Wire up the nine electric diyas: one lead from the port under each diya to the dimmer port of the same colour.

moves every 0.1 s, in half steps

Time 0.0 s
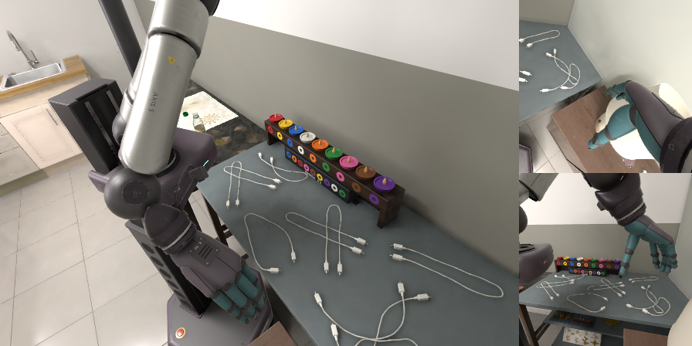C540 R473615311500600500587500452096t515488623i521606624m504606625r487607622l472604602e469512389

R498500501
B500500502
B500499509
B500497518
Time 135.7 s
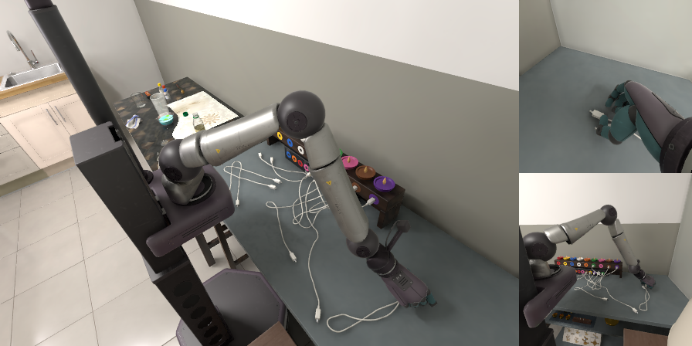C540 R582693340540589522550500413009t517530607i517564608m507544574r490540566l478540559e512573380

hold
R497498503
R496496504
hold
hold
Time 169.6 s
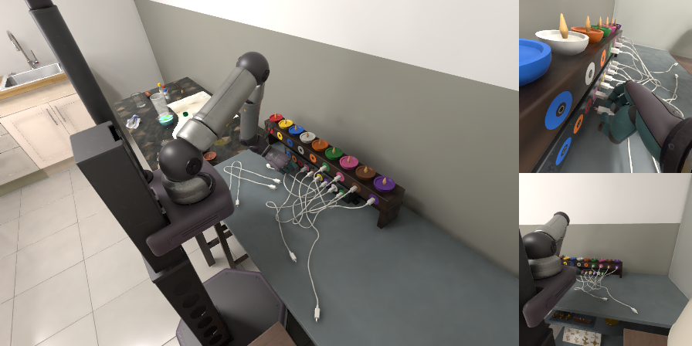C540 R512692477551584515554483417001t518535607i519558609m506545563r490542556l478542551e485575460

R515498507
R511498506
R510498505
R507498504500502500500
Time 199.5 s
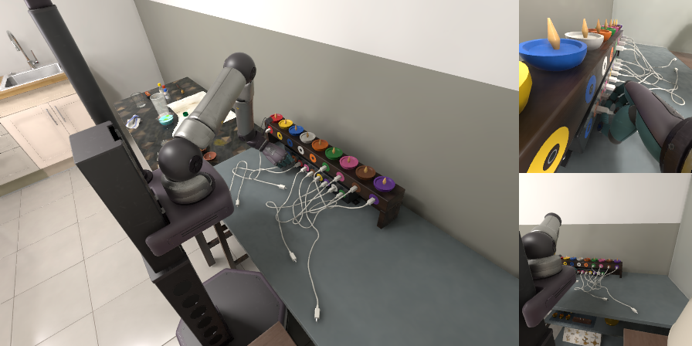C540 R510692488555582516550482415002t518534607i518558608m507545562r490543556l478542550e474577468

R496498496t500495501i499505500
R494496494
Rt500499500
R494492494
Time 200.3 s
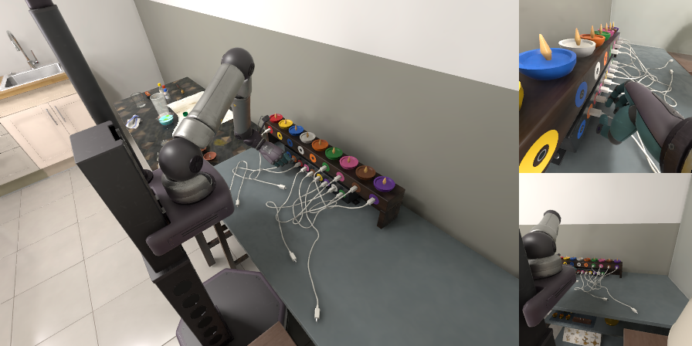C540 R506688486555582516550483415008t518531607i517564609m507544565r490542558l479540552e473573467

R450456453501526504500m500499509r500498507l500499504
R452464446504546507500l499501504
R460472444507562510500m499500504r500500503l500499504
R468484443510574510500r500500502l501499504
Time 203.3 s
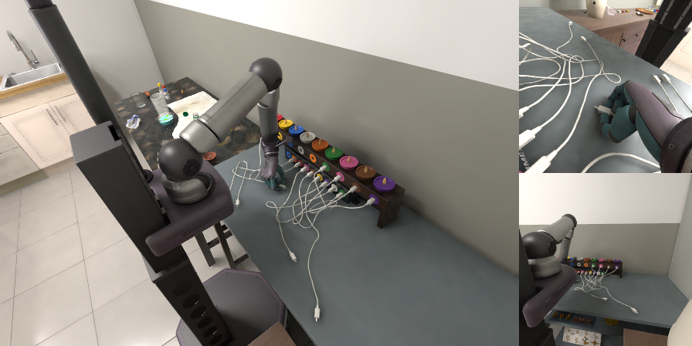C540 R497700457538589476448500415002t517535607i518559608m507543574r490541566l479539559e494578453

R500502497t503516490i504483489m500500497r500500497l500500497
Rt503523486i504479485l501500497
R499494499i505479485m500500497r500500497
R500484497t503523485i505477485m500500497r500500497l501501498
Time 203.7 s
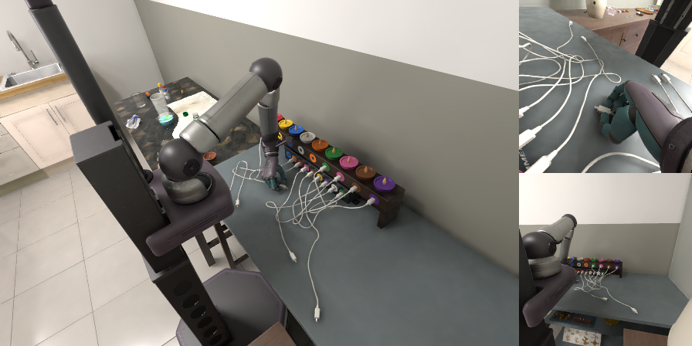C540 R497699457538589476448500415001t518535606i518559608m507543570r490540563l479539556e494578453

R503464494500496500500i505477484m500500497l500500498
R509442489500490500500t503523484m500500497r500500497l500500498
R520424478500480500500i505477482m500500497l500500498
R536412466500470500500m500500497r500500497l500501498e480414461
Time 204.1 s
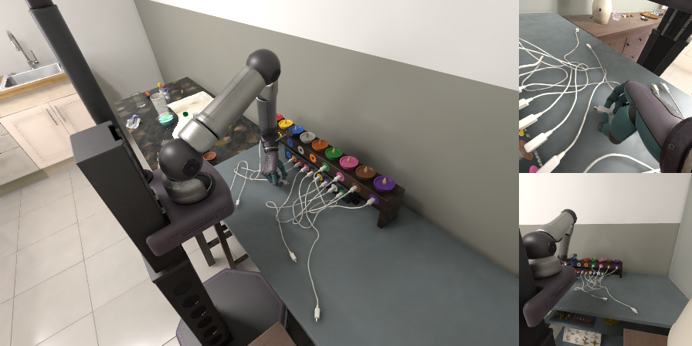C540 R500690455540589479454500411001t518535606i519558608m507543567r491540559l479540553e493571450

R549408456500460500500
R558406451500454500500m500501497r499501498l500501498
R561404448500446500500
R559404452499438499500
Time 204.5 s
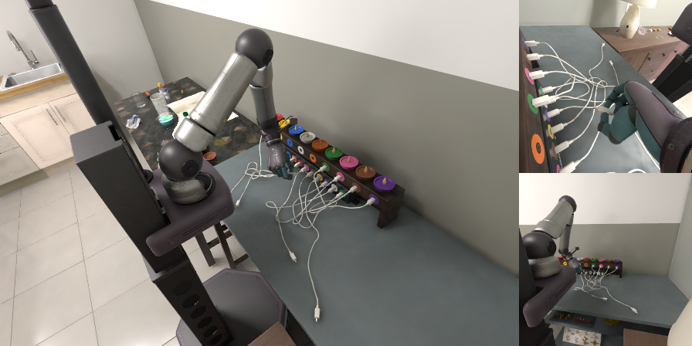C540 R509675448543590491479500402001t518535606i519558608m507544563r490541557l479541551e489555440

R553406460499428499500m500501499r500501499l500501499
R545418474499422499500
R530450499499416499500
R515488524500416497500i505477482r500502499
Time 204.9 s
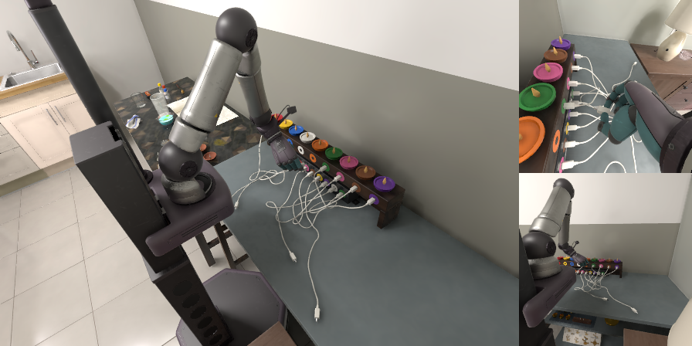C540 R516664445544589508517500402001t518535606i519558608m507545563r490542556l478542551e480541430

R507530548501426499500
R505556561501438499500
R515558560500458500500
R524548552
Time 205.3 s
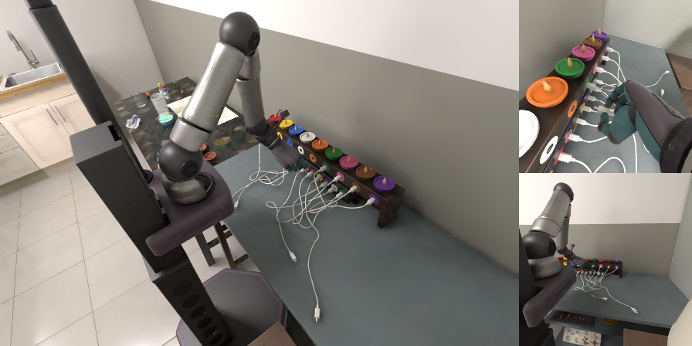C540 R518671456538589524554500416001t518535607i518558608m507545563r490543556l478542551e482544434

R524528537501490499500
R519514520
R511504509
hold
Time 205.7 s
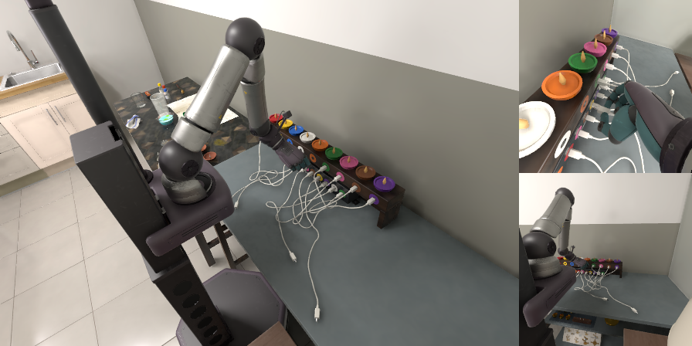C540 R521674460538589525556500417001t518535607i518558608m507545563r490543556l478542551e484548437

hold
hold
R500498497
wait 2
R507498502
R514498506501498499500
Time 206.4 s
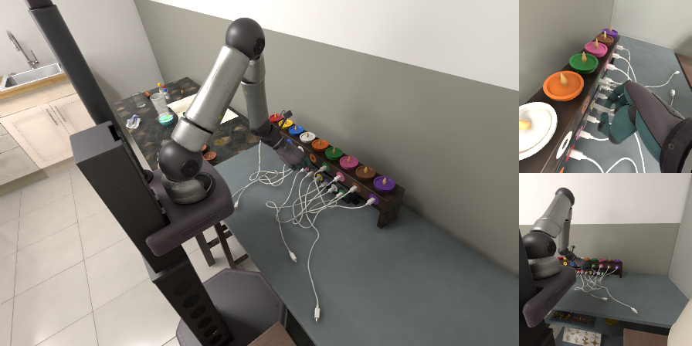C540 R522674460538589526556500417001t518535607i518558608m507545563r490543556l478542551e484548437

R517498509
R517498509
R514498509500498500500
R513498507
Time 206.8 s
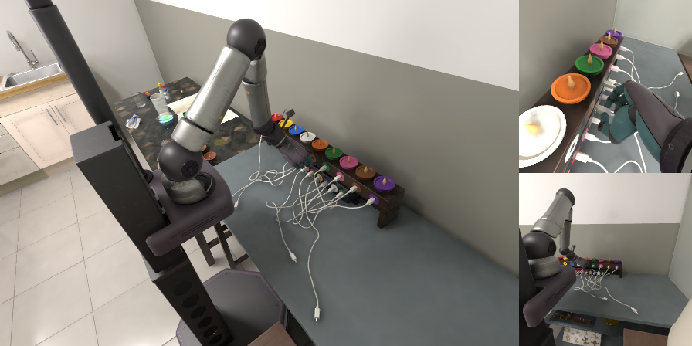C540 R525674462538589526557500418001t518535607i518558608m507545563r490543556l478542551e485548437

R510498505501500501500
R507498504501504501500
R507498504500506500500
R508498506500508500500
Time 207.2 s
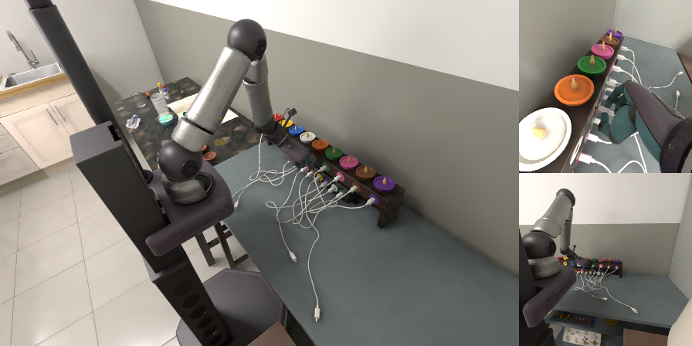C540 R526674463538589526556500417001t518535607i518558608m507545563r490543556l478542551e485549437

R510498507500510500500
R510500507500510500500
R513498507
R513500507
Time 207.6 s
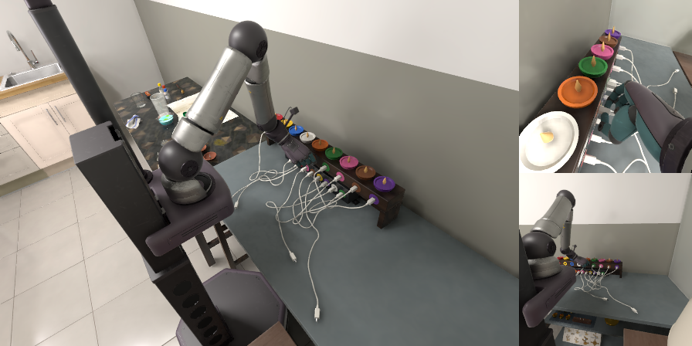C540 R527674464539589523551500414001t517535606i518559608m507545563r490543556l478542551e486550437

R511498506
R513498507
R511500506
hold
hold
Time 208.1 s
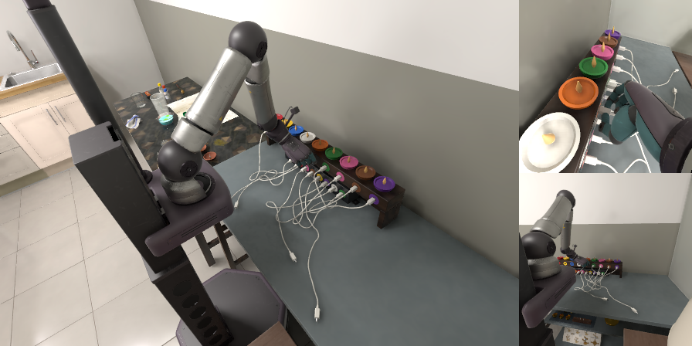C540 R527673464540589523551500414001t516535606i518558608m507545563r490543556l478542551e486550437

R507500504
R504500502t503518489i504481487
R503500500t501506497i501493496
R499500499t500499500i500501500
R497500497t500497500i500503500
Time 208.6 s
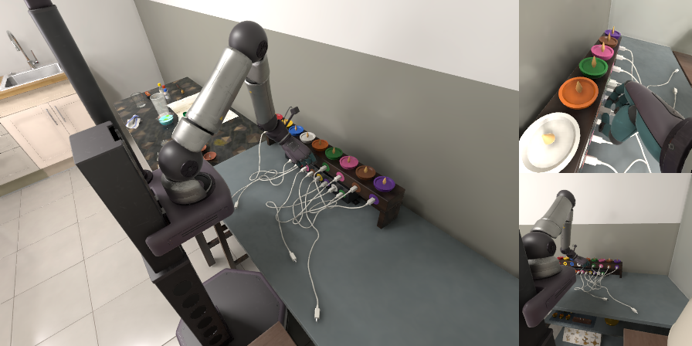C540 R527674464540589523551500414002t516535606i518559608m507545563r490543556l478542551e486550437

R496498496t500496500i499504500
hold
R494494494t500499500m500499502r500499502l500499501
R494490494t501500501i500501500m500499506r500498504l500499503
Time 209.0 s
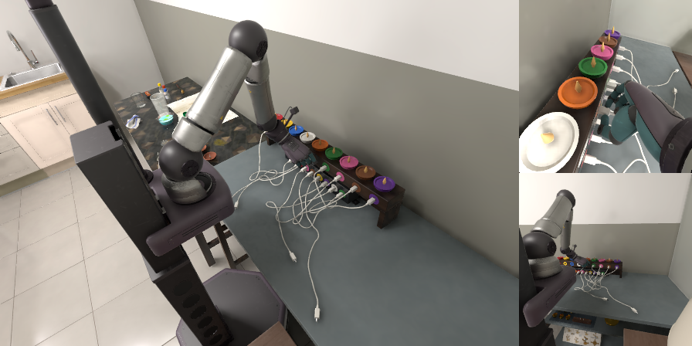C540 R527673464540589524551500414007t516531606i518563608m507545564r490543557l478541551e486550437

R490486493t501498501i500502500m500498507r500496505l501498506
R479476484t501498500m500499507r500498506
R464466476500504500500m500500506r500500504l500499502
R441460470501514499500r500501503l500500502
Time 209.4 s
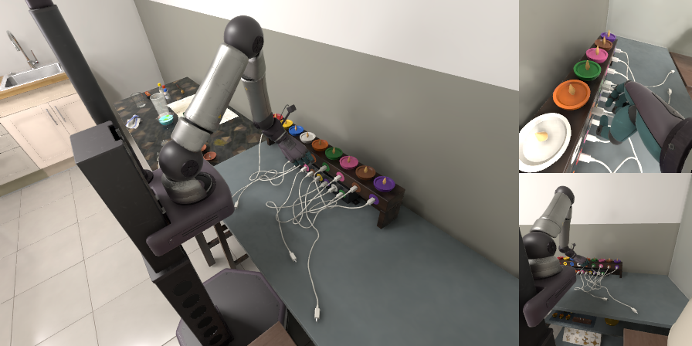C540 R524670462540589523551500414009t517529606i518564608m507543572r490540563l479539556e483546436

R422466467501528499500r500500502
R407478472500548500500r500500502
R400492479500566500500r500500502l500500502
R394504484500580500500
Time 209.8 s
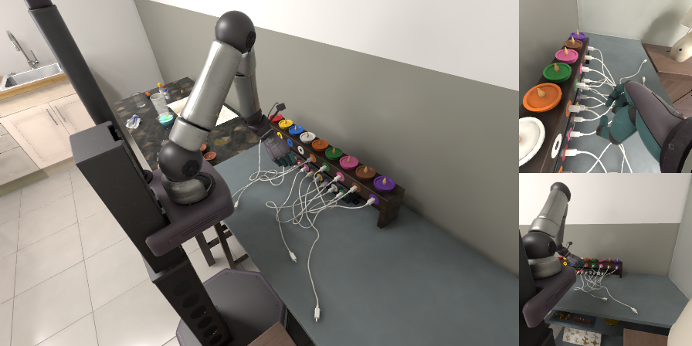C540 R509666457545588512525501403010t517529606i518564608m507544574r490541566l478539559e479543436

R391512487500586500500
R393516489499588499500l501500501
R391518490499588499500
R394522490499588499500
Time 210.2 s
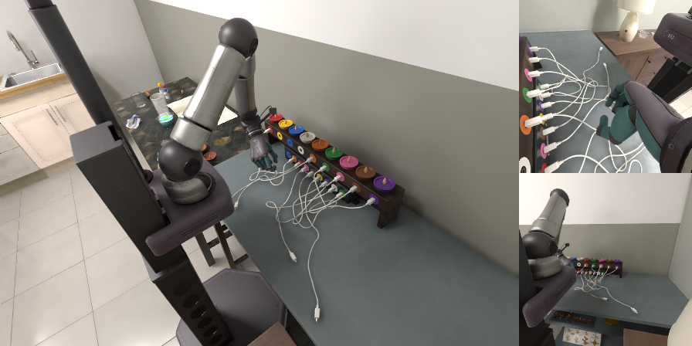C540 R494668455547588492483501401010t517529606i518564608m507544574r490541566l479539560e479549443

R394526490500588500500
R396530489500588500500
R396532489499588501500e540544504
R396534489499590501500e564556486
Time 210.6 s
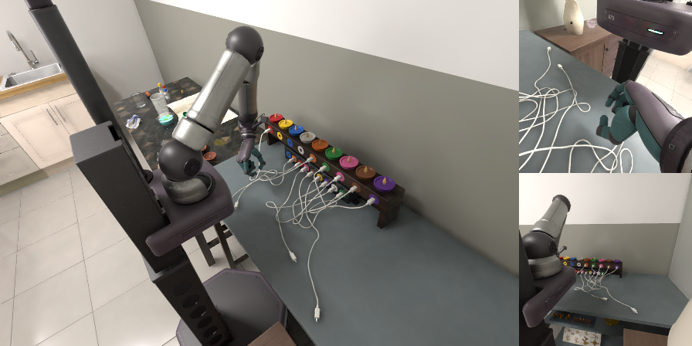C540 R476672453539587471439501421010t517529606i518564608m507544574r490541566l479539560e482555447

R396538489499590501500e587568467
R396542489500590500500e599578450
R397544487499588499500e602586439
R400548487499588501500e598594429
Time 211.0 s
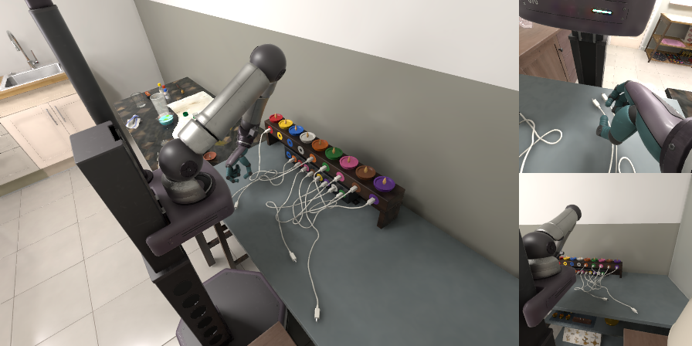C540 R457680450518587454406501465010t517529606i518564608m507544574r490541566l479539560e497566440

R404552486499584501500e593600423
R420556482499570501500e580604427
R440558480501552501500e565600432
R462550481501532501500e544578453
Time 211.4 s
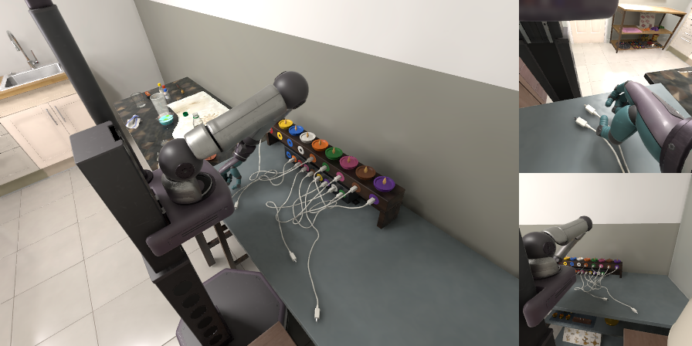C540 R444689447500586449400500501010t517529606i518564608m507544574r490541566l479539560e510582430

R479538484e523552475
R492524488
hold
hold
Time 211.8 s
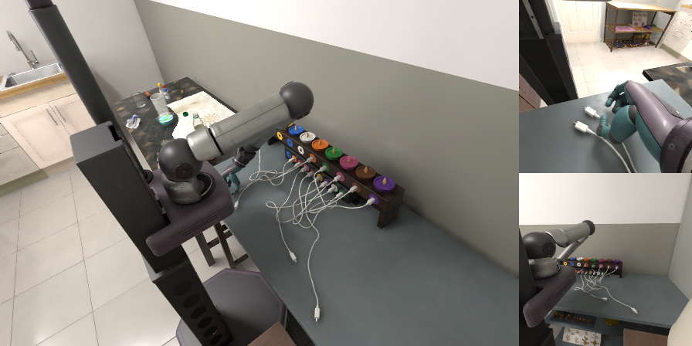C540 R442693446497586450400500506010t517529606i518564608m507544574r490541566l479539560e513588426

hold
hold
R500500492501498499500
R499502484501496499500
R501506480
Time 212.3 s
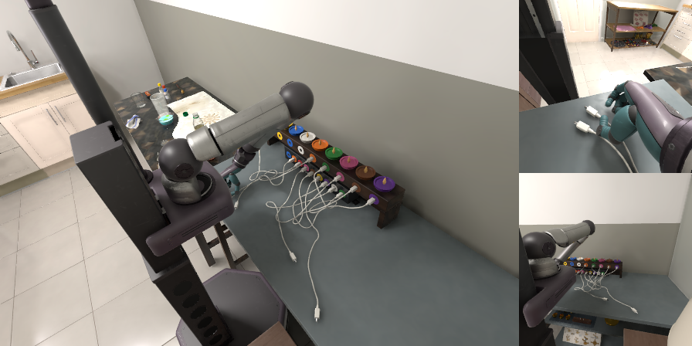C540 R442694444498587450400500505010t517529606i518564608m507544574r490541566l479539560e513588426

R501512477500494500500
R501520480
R500528483500496500500
R499526487
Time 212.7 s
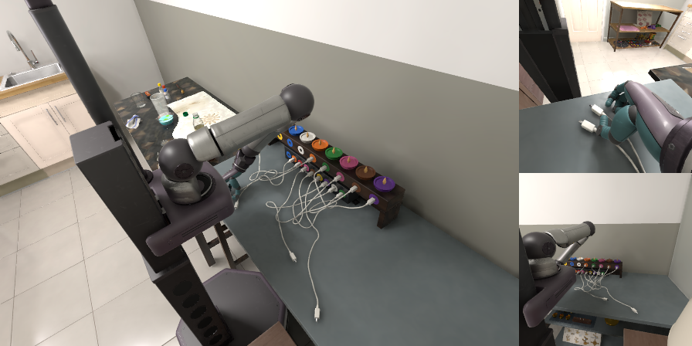C540 R442696442499587450400500502010t517529606i518564608m507544574r490541566l479539560e513590427

R499522487
R499514482
R499510476t500505500i500494499
R499506479
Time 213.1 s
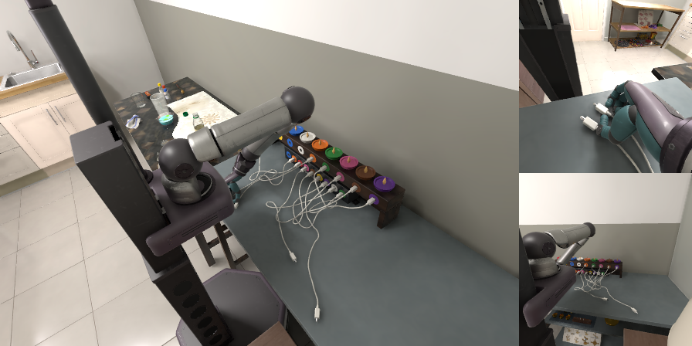C540 R442700439499587450400500502006t517531606i518562608m507544574r490541566l479539560e513592427

hold
R499502493i500495500
Rt501507496i501492496m500500499r500500499l500500499
Rt503517490i504483489m500500497r500500497l500500497
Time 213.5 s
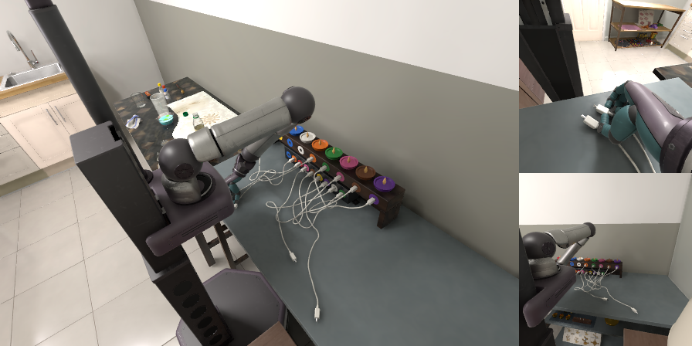C540 R442700438500587450400501502002t517534606i518558608m507544573r490541566l479539559e514591426

Rt504525484i506477483
Rm500500497r500500497l501500497
Rm500500497r500500497l501501498
Rm500500497l501500498
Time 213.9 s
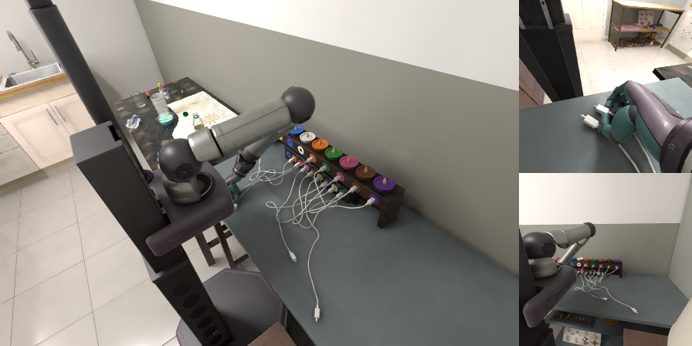C540 R442700438499587450400500502001t517534606i518558608m507544569r490540562l479540556e514591426

Rt504525483i506476482m500500497r500500497l500500498
hold
Rm500500497r500500497l500500498
hold
Rm500500497r500501498l500501498
R500498497
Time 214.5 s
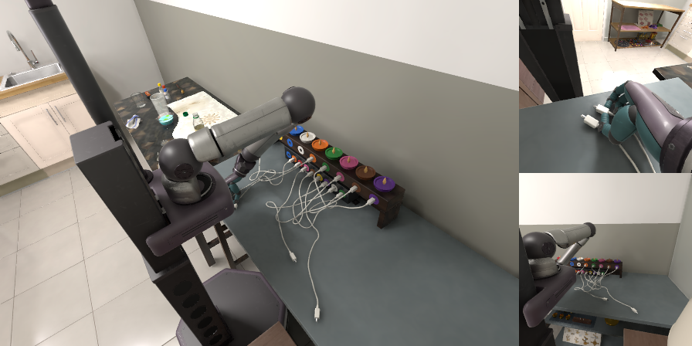C540 R442700438499587450400500502001t517535606i518558608m507544565r491540558l479540552e514591426

R500492497
R497478503500496500500i506475481m500501499r499501499l500501499
R494458514500490500500
R491444537500478500500
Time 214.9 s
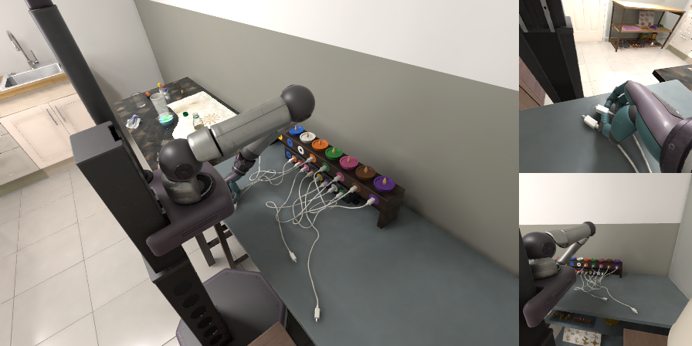C540 R442697439500587450400500500001t517535606i518558609m507545563r490542557l478541551e513589426

R486440560500462500500t504525482r500501499
R481442582500448500500
R476444597500438500500
R483448601500432500500
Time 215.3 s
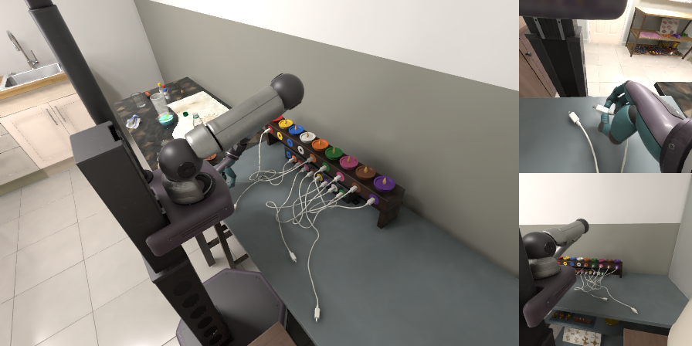C540 R440687450513587452403500475001t517535606i518558609m507545563r490542556l478542551e506585439

R496452600500426500500
R517456591500422500500
R537458583500418500500
R553460576500414500500
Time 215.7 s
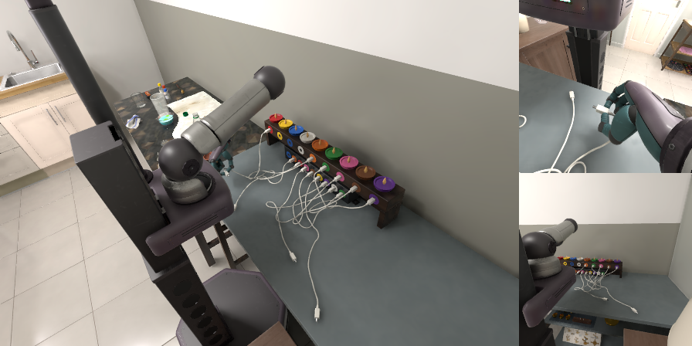C540 R443680467531587462422500437001t517535606i518558609m507545563r490542556l478542551e494585455

R563462572501412499500
R572464567499412499500
R579466560497412500500
R591472549492412500500e466470516
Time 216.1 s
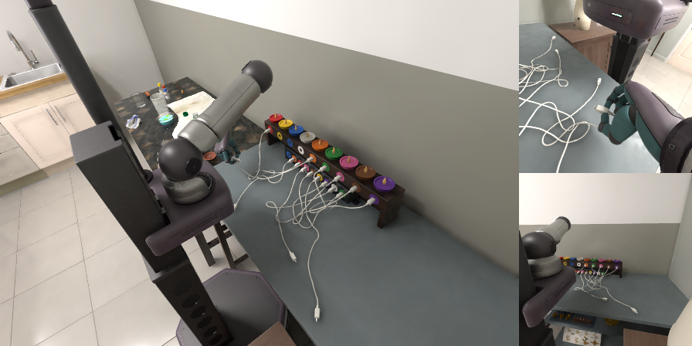C540 R453675478544587478456500410001t517535606i518558609m507545563r490542556l478542551e486582461

R601480537489412500500e471464508
R608494527484414498500e482468501
R613510523484414498500
R613528520485414495500
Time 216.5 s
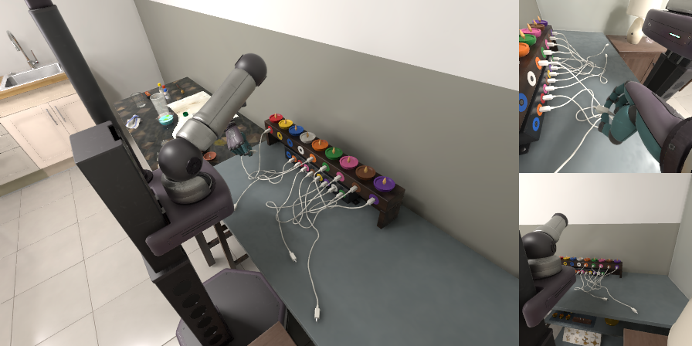C540 R469672485550587496503493400001t517535606i518558609m507545563r490542556l478542551e483577462

R613544520486418494500
R604558517487428493500
R594570515490446495500
R577574512494464497500
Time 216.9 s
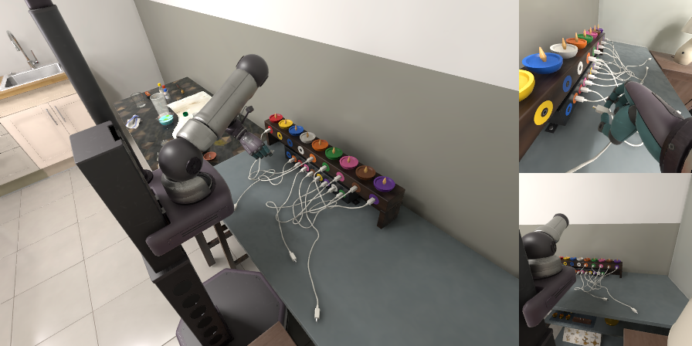C540 R488681490551585512548484414001t517535606i518558609m507545563r490542556l478542551e484578461

R565570510
R548558507
R532540505
R520522503
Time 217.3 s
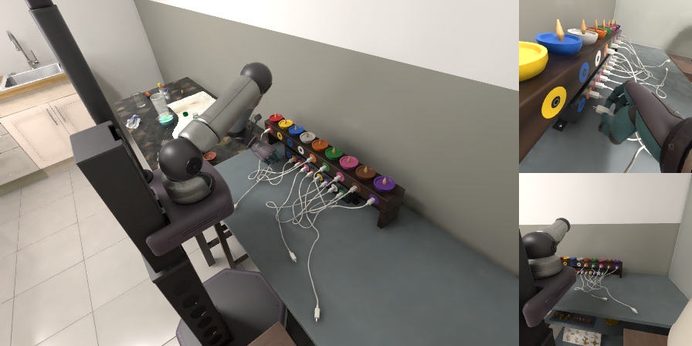C540 R497691492550585515554483418001t517535606i518558609m507545563r490542556l478542551e486585462

hold
hold
hold
hold
R506500500497496503500
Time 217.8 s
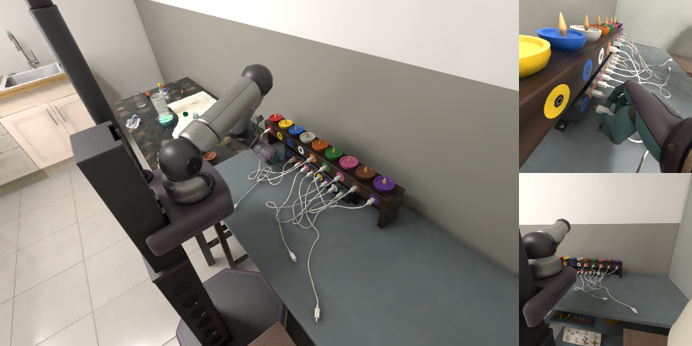C540 R499692493550585515554483418001t517535606i518558609m507545563r490542556l478542551e486585462

R514500503496494504500
R520500506
R520498509
R515498507
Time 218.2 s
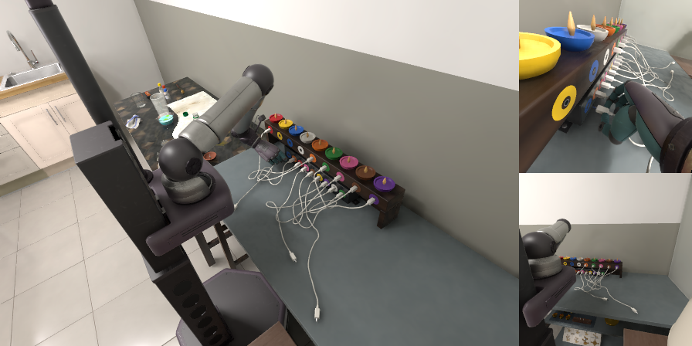C540 R501692494548586515557482420001t517535606i518558609m507545563r490542556l478542551e487585462

R513498507
R510498505
R507498504500502500500
R507498504501506499500
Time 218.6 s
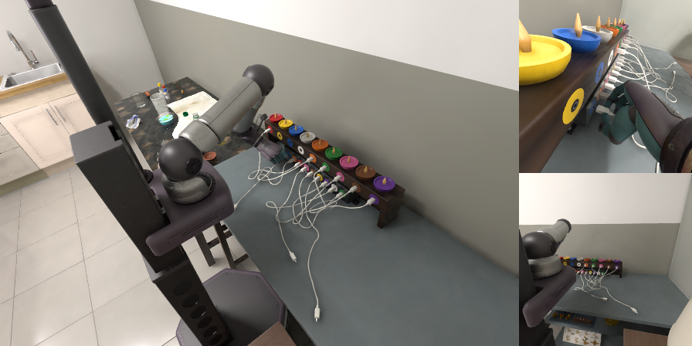C540 R503692495548586515557482420001t517535606i518558609m507545563r490542556l478542551e487585462

R508498506501508499500
hold
hold
hold
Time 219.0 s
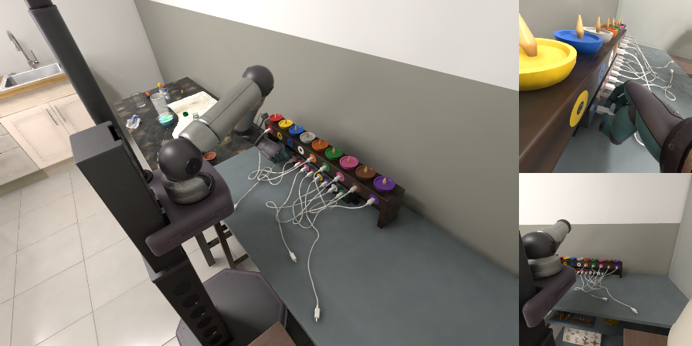C540 R503692496549586513554482418001t516535606i518558609m507545563r490542556l478542551e487586462

hold
hold
hold
R504500502500504500500
R508500506501506499500
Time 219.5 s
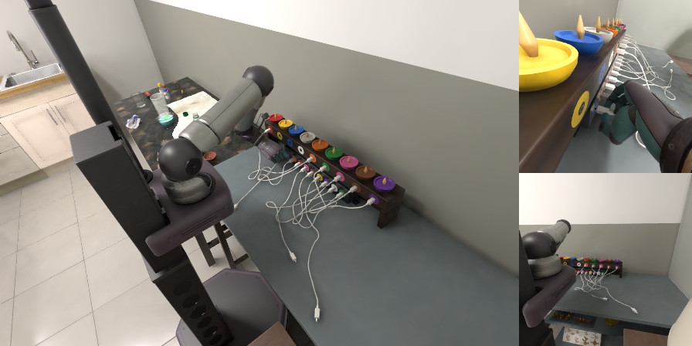C540 R504692496549586513553482417001t516535606i518558609m507545563r490542556l478542551e487586462

R513498507
R513498507
R513498507
R513498507
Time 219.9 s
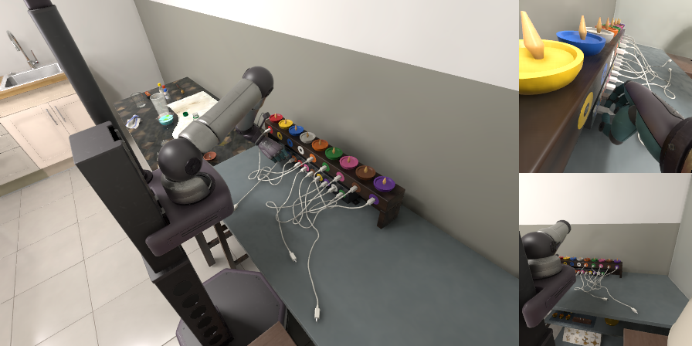C540 R504692497550586512551482416001t516535606i518558609m507545563r490542556l478542551e487587462

hold
hold
Rt506524484i506474479
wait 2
R508498503
R506498500t505519489i505479486
R501498499t501507497i501492496
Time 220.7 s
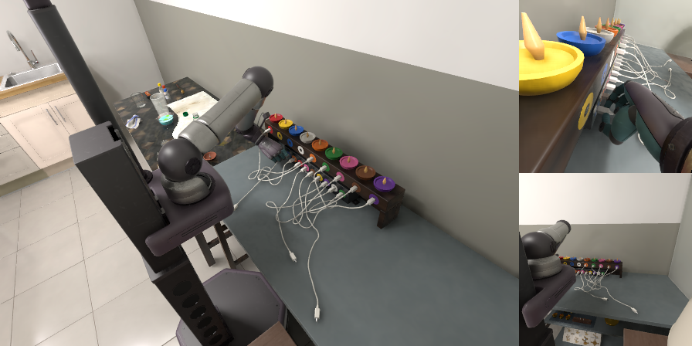C540 R504692497550586512551482416001t515535606i518558609m507545563r490542556l478542551e487587462

R500498497t500499500i500501500
R497498497t500497500i500503500
R496498496t501495501i500505500
R494496494t501496501
